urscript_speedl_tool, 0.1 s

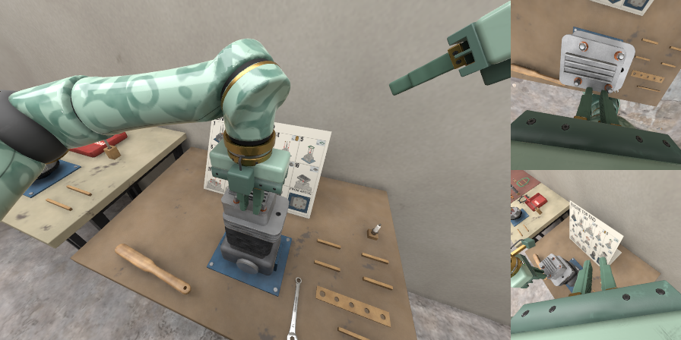R 232 95 312, -40 70 60, 82 -2 57, 15. L -8 281 222, -1 100 -1, 94 0 -34, 15. Base. Head 0 41. Camera 567, 0 66 75, 100 0 0

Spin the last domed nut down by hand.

speedl(in_tool([0.000, 0.000, 0.000, 0.00, 0.00, 0.00]), a=5) # right
rq_move(220) # right
speedl(in_tool([-0.021, -0.022, 0.003, 0.00, 0.00, 0.00]), a=5) # left
rq_move(220) # left
set_base([0.000, 0.000, 0.00])
set_head([0.00, 0.00])
